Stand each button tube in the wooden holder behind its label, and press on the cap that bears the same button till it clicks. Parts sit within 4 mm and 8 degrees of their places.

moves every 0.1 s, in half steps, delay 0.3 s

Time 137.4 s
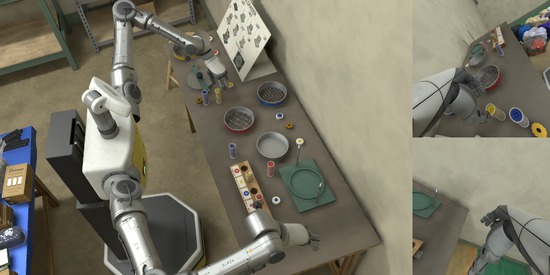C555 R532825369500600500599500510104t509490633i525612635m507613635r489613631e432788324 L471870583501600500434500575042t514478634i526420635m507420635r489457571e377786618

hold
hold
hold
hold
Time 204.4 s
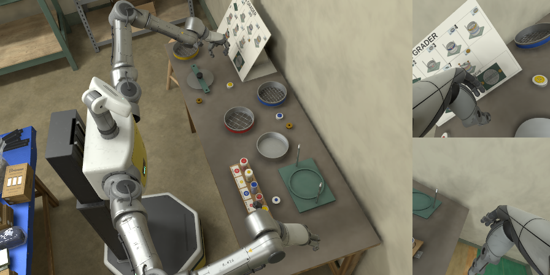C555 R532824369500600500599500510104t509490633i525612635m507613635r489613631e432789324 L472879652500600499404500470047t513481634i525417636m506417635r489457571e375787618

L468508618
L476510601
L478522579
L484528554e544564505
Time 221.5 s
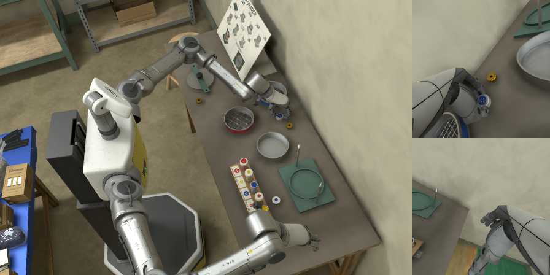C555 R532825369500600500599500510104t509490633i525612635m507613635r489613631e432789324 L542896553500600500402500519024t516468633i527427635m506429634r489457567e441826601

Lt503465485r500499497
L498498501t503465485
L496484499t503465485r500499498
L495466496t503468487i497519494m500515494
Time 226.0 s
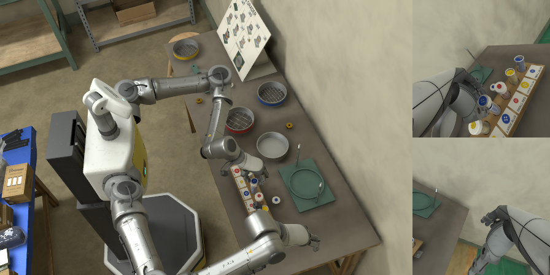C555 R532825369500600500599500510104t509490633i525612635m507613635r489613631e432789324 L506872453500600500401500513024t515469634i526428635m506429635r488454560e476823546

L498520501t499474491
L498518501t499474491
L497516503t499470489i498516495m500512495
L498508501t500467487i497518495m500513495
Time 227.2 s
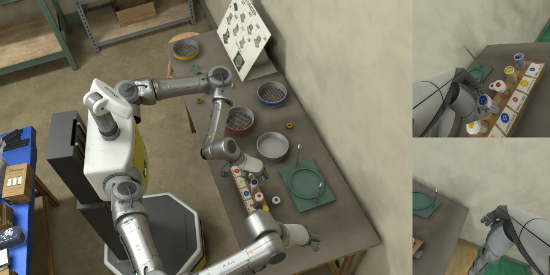C555 R532824369500600500599500510104t509490633i525612635m507613635r489613631e432789324 L506871453500600500401500513024t515469634i526428635m507429635r488454560e476822546

Lt498474491
L498500501t498474491
L498512501t498474491
L498520501t498474491
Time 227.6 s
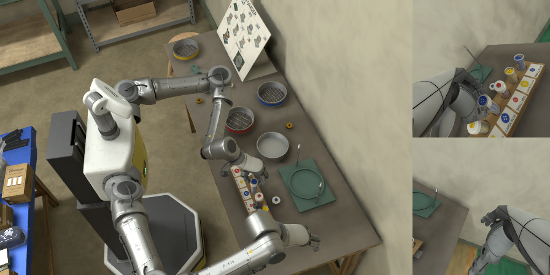C555 R532825369500600500599500510104t509490633i525612635m507613635r489613631e432789324 L506872453500600500401500513024t515469634i525428635m507430635r488454560e476822546

L498518501t498474491
L498512501t498484496i499509498m500506498
Lt500497500i500502500m500501500
Lt500501500i500499500m500499500
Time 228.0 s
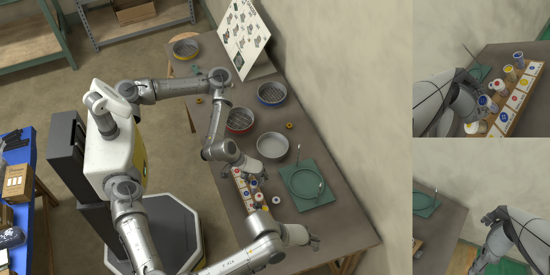C555 R532825369500600500599500510104t509490633i525612635m507613635r489613631e432789324 L506875453500600500401500513024t515469634i525428635m507430635r488454560e475825546

hold
Li499499500m500499500
Lt500500499i500499500m500499500
Lt500502500i500497500m500497500
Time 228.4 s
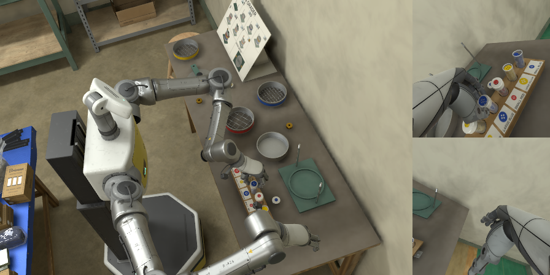C555 R532825369500600500599500510104t509490633i525612635m507613635r489613631e432789324 L506876453500600500401500513028t515472634i526426636m507428635r488454560e475825546

hold
L497492503t500502500i500497500m500497500
L498480508t499506500i500495500m500494500r500502505
L499468518t499507500i500494500m500493500
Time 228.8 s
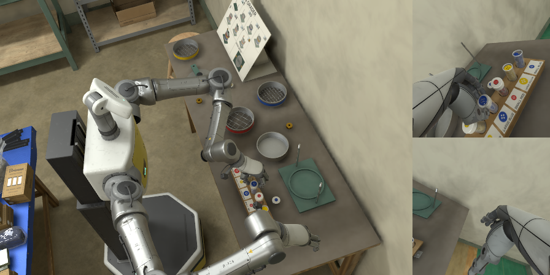C555 R532825369500600500599500510104t509490633i525612635m507613635r489613631e432789324 L506876453500600500401500513032t515473634i526424636m507426635r488454560e475825546

L497460539t499506500i500496500r501501506
L495464565r501501506e485476562
L496480597r501501506e472478592
L496496618500502500500m500499500
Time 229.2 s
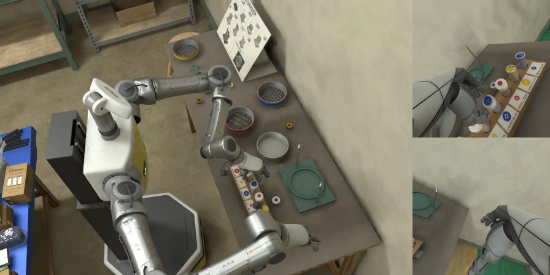C555 R532825369500600500599500510104t509490633i525612635m507613635r489613631e432789324 L505870457500600499401500513045t514480634i526418636m507419635r489456565e475822551

L495506626r500500502
L494510630
L493510632502502501500e422494612
L492510631e413482607
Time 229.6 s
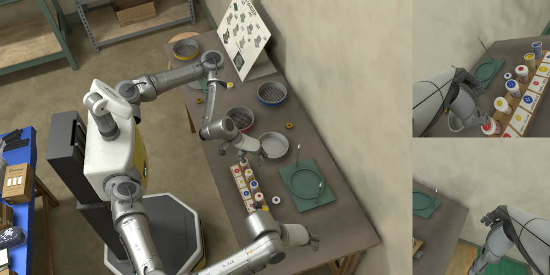C555 R532825369500600500599500510104t509490633i525612635m507613635r489613631e432790324 L505868481500600499401501514047t513481634i526418636m507418635r490457571e465820574

L490512631
L490512631
L488508630500502500500
L483510631
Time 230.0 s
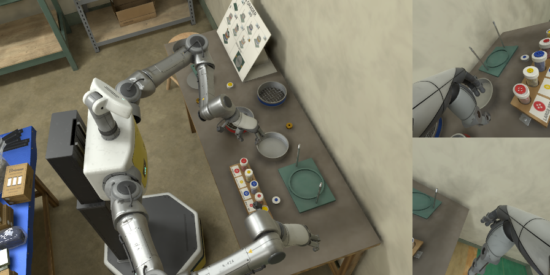C555 R532825369500600500599500510104t509490633i525612635m507613635r489613631e432790324 L503871509500600500401500515047t513481634i526418636m507417635r489456571e446818598

L482510628e392464559
L480510628500502500500e397454544
L478510629
L476512628
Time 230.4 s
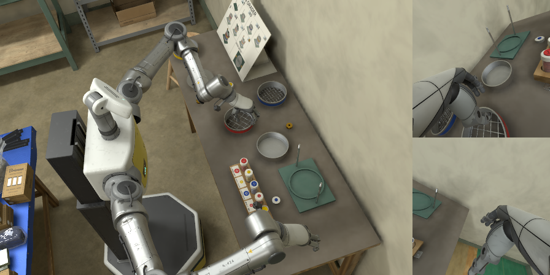C555 R532825369500600500599500510104t509490633i525612635m507613635r489613631e432790324 L500874538501600500401501516047t513481634i526418636m507417635r489456571e422812614

L472512627
L472510627500502500500
L470510627
L470512625
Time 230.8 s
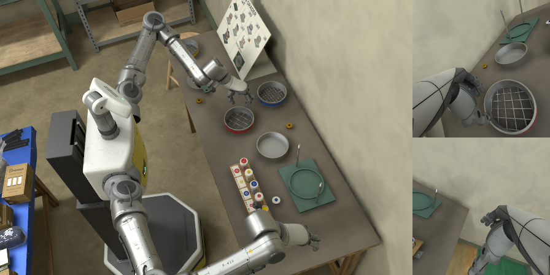C555 R532825369500600500599500510104t509490633i525612635m507613635r489613631e432789324 L495876566501600500401501517047t513481634i526418636m507417635r489456571e399802620

L473512617502500501500
L474518605
L479526583
L486530559500500500500
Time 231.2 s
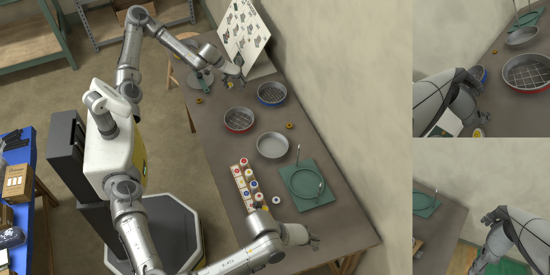C555 R532824369500600500599500510104t509490633i525612635m507613635r489613631e432789324 L489879593500600500402501518047t513481634i526418636m507417635r489456571e385794620

L490532533
L494526513
hold
L498502499
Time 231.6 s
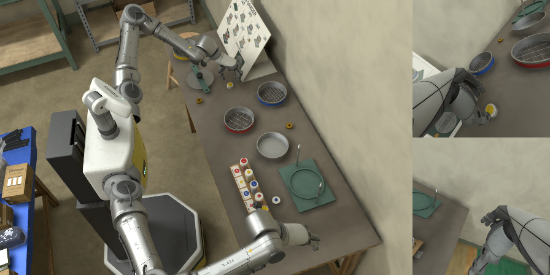C555 R532825369500600500599500510104t509490633i525612635m507613635r489613631e433789324 L486886607500600499402500519047t513481634i526418636m507417635r489456571e383794620

hold
L498498499
L498502499
L496516499
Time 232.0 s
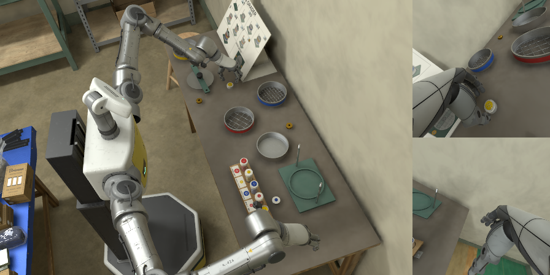C555 R532825369500600500599500510104t509490633i525612635m507613635r489613631e433789324 L486888607500600500402500518047t513481634i526418636m507417635r489456571e384795620

L495528496t500497500i500503500m500502500
L497530497t501494500i500507500m500506500
L498528499502500501500t501491500i500510500m500509500
L498520499t502490501i500511500m500510501
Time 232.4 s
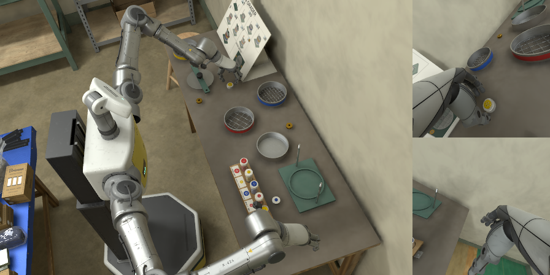C555 R532825369500600500599500510104t509490633i525612635m507613635r489613631e433789324 L485891607500600500402500519046t513481634i526418636m507418635r489456571e385796621

L498514499t502490500i500506499m500510500
Lt500501500i500501500m500505500
Lt501489497i499506499m500504498
Lt502474491i498513496m500510495r500500497
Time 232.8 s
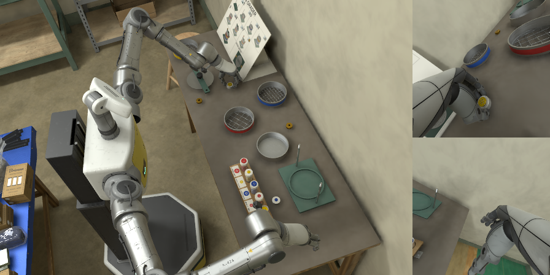C555 R532825369500600500599500510104t509490633i525612635m507613635r489613631e433789324 L485896607500600500402500519027t515472635i526429636m507428636r489456571e386799621

Lt504467488i498516495m499513494
Lt503473490i498514495m499511495r500500497
Lt503472490i497515495m499513495r500500497
Lt502472490i497516495r500500497
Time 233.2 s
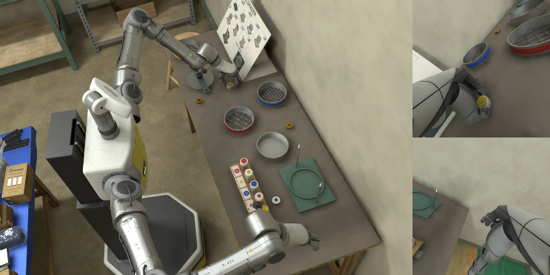C555 R532825369500600500599500510104t509490633i525612635m507613635r489613631e433789324 L485896607500600500402500519024t515470634i526430635m507429635r489456569e386799621

Lt503472490m500514495r500500497
Lt503471490r500499497
Lt503470489i497517495m500514494r500499497
Lt503469489r500499497
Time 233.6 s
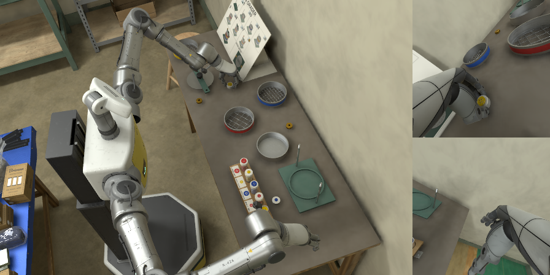C555 R532825369500600500599500510104t509490633i525612635m507613635r489613631e433789324 L485896607500600500402500519024t515470634i526430635m506429635r490456565e386799621

Lt503468488i497517494m500515494
L497500497t503467488i498518494r500499498
Lt503467487
Lt503465486i497519493m500516493r499498499
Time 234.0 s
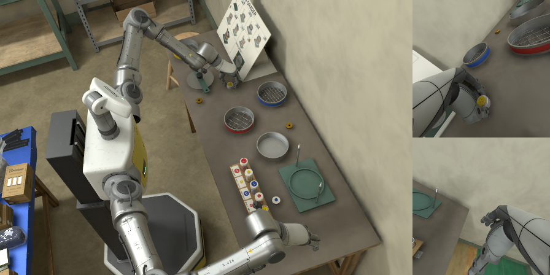C555 R532825369500600500599500510104t509490633i525612635m507613635r489613631e433789324 L485896607500600500402500519024t515470634i525430636m506429635r489455562e386799621

Lt503464485m500517493
Lt503463485i496519493
L498492499t503463485i497520493
L498476499t503463484
L499456496t503463484
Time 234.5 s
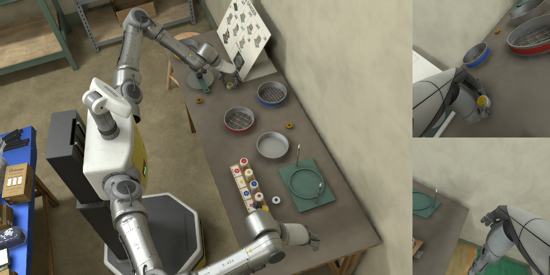C555 R532825369500600500599500510104t509490633i525612635m507613635r489613631e433789324 L485896607500600500402500519024t515470634i526430635m507429635r489453560e386799621

L502436486t503463484
L504424468t503463484m498518492
L508426433t503463485
L513438402t503463485m499518492
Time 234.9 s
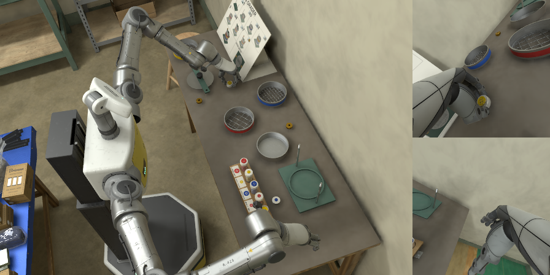C555 R532825369500600500599500510104t509490633i525612635m507613635r489613631e433789324 L485890606500600501402500518023t515470634i527431635m507429635r488453560e384795620

L518464380t503464484e537510501
L520484372t503463484
L521488368t503463484
L519490368498498499500t503463484
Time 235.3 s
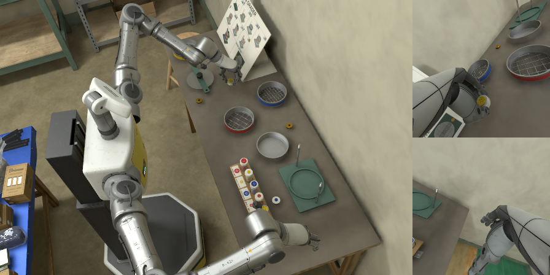C555 R532824369500600500599500510104t509490633i525612635m507613635r489613631e433789324 L488875590500600501402500518023t515469634i527431635m506429635r488453560e386793620

L517490369t503463484
L517490367t503463484
L519490368t503464484e614546470
L519490370t503464484e620542455
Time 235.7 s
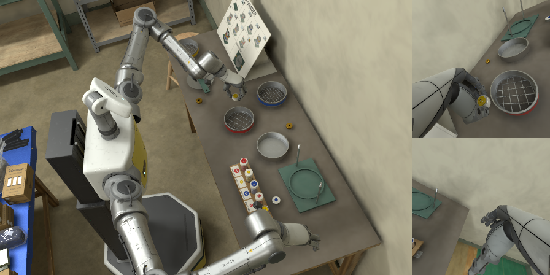C555 R532825369500600500599500510104t509490633i525612635m507613635r489613631e433789324 L493873561500600501401500517023t515469634i527431635m507429635r488453560e403802619

L519490370500500500500t503464484i495520492e624538444
L519490370t503464485
L519490370500498500500t503464485
L519490370t503464485
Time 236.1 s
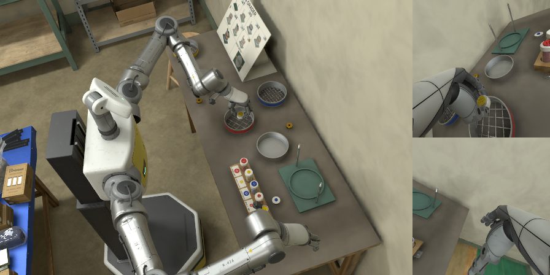C555 R532825369500600500599500510104t509490633i525612635m507613635r489613631e432789324 L497871532500600500401500517023t515469633i527431635m507429635r488453560e428812610

L519488370t503463484e607518395
L517488369t503463484e596506389
L517488369499500498500t503464485e587506380
L518490372499498498500t503464485e575504377
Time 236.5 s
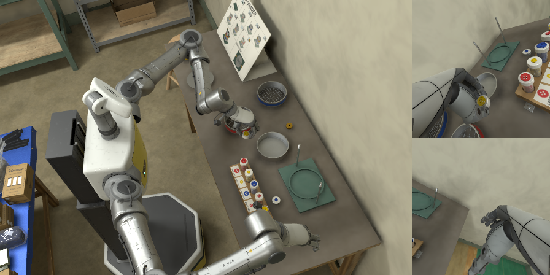C555 R532825369500600500599500510104t509490633i525612635m507613635r489613631e432789324 L502869503499600501401499516023t515470634i526430635m506429635r488453560e454818590

L518490372t503464485
L518488372t503464485
L518486372498500499500t503464485
L517490374t503464485e530492373
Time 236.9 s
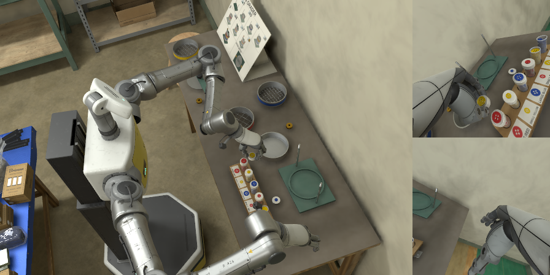C555 R532825369500600500599500510104t509490633i525612635m507613635r489613631e432790324 L507868474500600501401500515023t515470634i526430635m506429635r488453560e471818563

L516492379t503464485
L516492392499498498500t503464485
L515498410t503464485
L510504432t503464485
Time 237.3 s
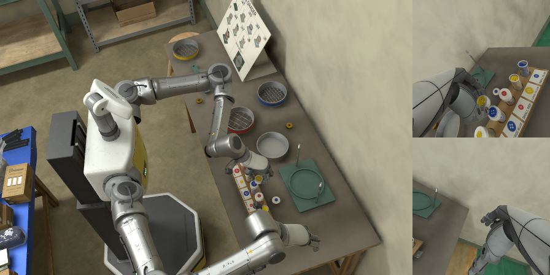C555 R532825369500600500599500510104t509490633i525612635m507613635r489613631e432790324 L511866445499600501401499515023t515470634i526430635m506429635r488453560e478817535

L507512456t503464485
L504512478t502464485
L502506494t502464485
Lt502464485
